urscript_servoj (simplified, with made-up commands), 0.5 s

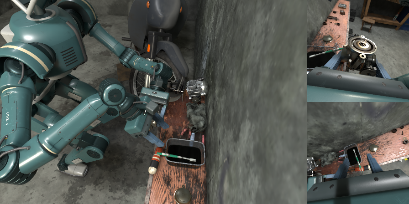R joints 60 65 -42 114 -119 82 49, 528 -323 236, 64 2 -77, -10 -99 -12, 54. L joints 50 -5 -45 72 -102 72 -51, 460 -196 138, -16 -85 -51, -98 19 -1, 83. Torso joints 135. Camera 557 -699 757, -10 70 -71, 99 16 1
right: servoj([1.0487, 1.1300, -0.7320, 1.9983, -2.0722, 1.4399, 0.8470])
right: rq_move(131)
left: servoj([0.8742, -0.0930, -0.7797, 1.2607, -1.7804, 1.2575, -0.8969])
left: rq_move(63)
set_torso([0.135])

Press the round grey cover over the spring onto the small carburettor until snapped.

right: servoj([0.9151, 1.1465, -0.7754, 1.7808, -2.1176, 1.1893, 0.5970])
right: rq_move(81)
left: servoj([0.8742, -0.0920, -0.7784, 1.2627, -1.7781, 1.2575, -0.8971])
left: rq_move(86)
